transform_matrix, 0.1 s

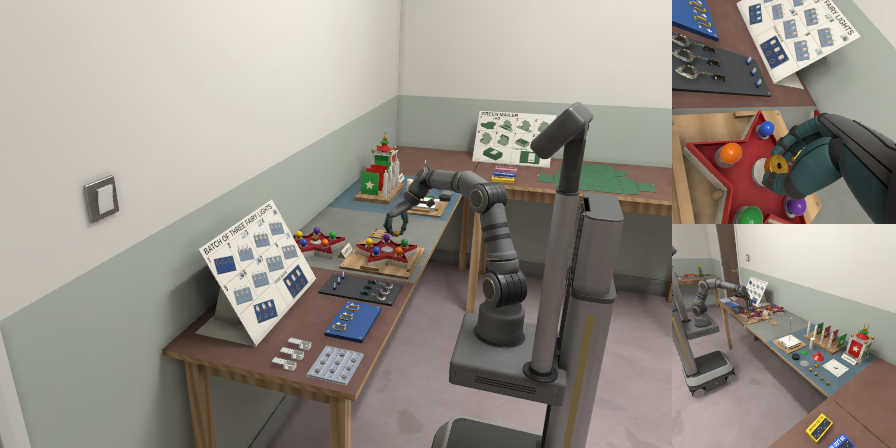R 445 -248 892, 0 0 -100, 87 50 0, 18, tips 13 22 104, 20 52 105, 5 54 105. Base. Camera 17 1524 1640, 32 -87 -37, -94 -34 -1
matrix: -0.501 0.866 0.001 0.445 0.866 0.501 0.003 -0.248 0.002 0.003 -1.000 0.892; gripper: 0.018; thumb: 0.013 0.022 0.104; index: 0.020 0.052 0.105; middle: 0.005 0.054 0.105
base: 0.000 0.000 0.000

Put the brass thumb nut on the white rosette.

matrix: -0.744 0.669 0.000 0.465 0.669 0.744 0.003 -0.251 0.002 0.003 -1.000 0.879; gripper: 0.003; thumb: 0.013 0.036 0.101; index: 0.019 0.047 0.103; middle: 0.005 0.046 0.102
